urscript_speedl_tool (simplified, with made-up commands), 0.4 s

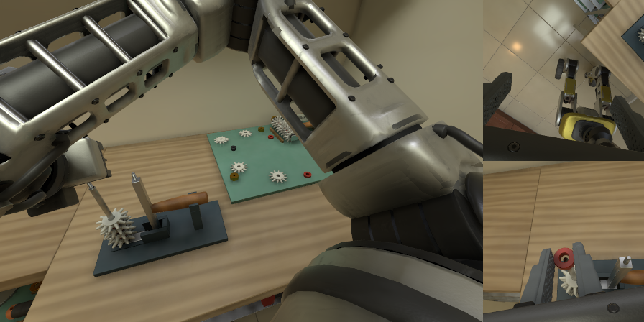R -254 196 231, -36 62 70, 89 0 46, 22. L -396 -30 -27, 0 100 0, 70 0 72, 110. Base. Head -46 37. Camera 1271, 0 60 80, 100 0 0

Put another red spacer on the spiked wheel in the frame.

right: speedl(in_tool([-0.030, -0.002, 0.032, 0.00, 0.00, 0.00]), a=5)
right: rq_move(217)
left: speedl(in_tool([0.000, 0.000, 0.000, 0.00, 0.00, 0.00]), a=5)
left: rq_move(0)
set_base([0.000, 0.000, 0.000])
set_head([0.00, 0.00])
